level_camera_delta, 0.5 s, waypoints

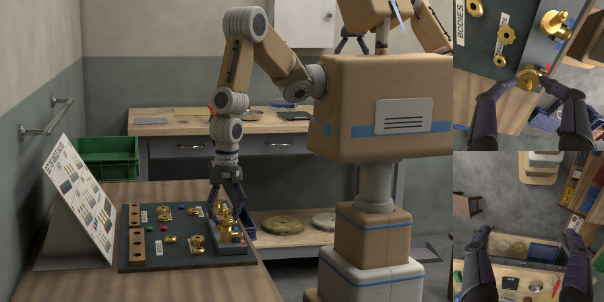R 468 157 2114, 0 100 0, -95 0 -30, 126, tips 0 -74 146, 0 74 147. L 3 506 1388, 0 100 0, 85 0 53, 34, tips 0 26 145, 0 -25 146. Base. Camera 609, 0 23 97, 100 -1 0

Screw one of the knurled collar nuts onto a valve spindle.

R500500500500500500500 L500511500500500500485t500474489i500538483 B500500500
